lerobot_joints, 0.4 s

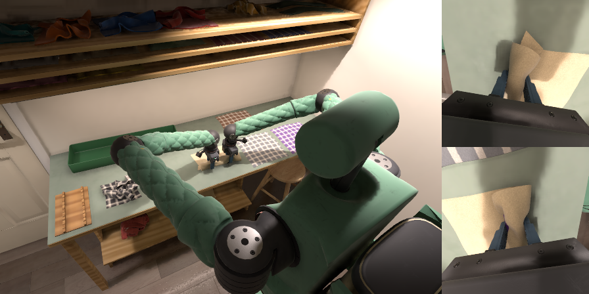R joints 85 42 -112 102 79 -66 -21, 740 -186 16, 0 0 -100, -100 9 0, 33. L joints 87 17 -114 91 85 -65 -19, 752 -66 14, 1 0 -100, 100 -9 1, 32. Torso joints 701. Base. Camera -77 426 1045, 61 -41 -68, -52 -85 4
{"right_j1.pos": 85.0, "right_j2.pos": 41.5, "right_j3.pos": -112.1, "right_j4.pos": 102.5, "right_j5.pos": 79.3, "right_j6.pos": -65.8, "right_j7.pos": -20.7, "right_grip.pos": 30, "left_j1.pos": 86.8, "left_j2.pos": 16.5, "left_j3.pos": -114.5, "left_j4.pos": 91.2, "left_j5.pos": 84.8, "left_j6.pos": -64.5, "left_j7.pos": -18.6, "left_grip.pos": 29, "t1.pos": 701.3, "forward.pos": 0.0, "left.pos": 0.0, "turn_left.pos": 0.0}

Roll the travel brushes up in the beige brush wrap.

{"right_j1.pos": 85.0, "right_j2.pos": 41.5, "right_j3.pos": -112.1, "right_j4.pos": 102.5, "right_j5.pos": 79.3, "right_j6.pos": -65.8, "right_j7.pos": -20.7, "right_grip.pos": 30, "left_j1.pos": 86.8, "left_j2.pos": 16.5, "left_j3.pos": -114.5, "left_j4.pos": 91.2, "left_j5.pos": 84.8, "left_j6.pos": -64.5, "left_j7.pos": -18.7, "left_grip.pos": 29, "t1.pos": 701.2, "forward.pos": 0.0, "left.pos": 0.0, "turn_left.pos": 0.0}
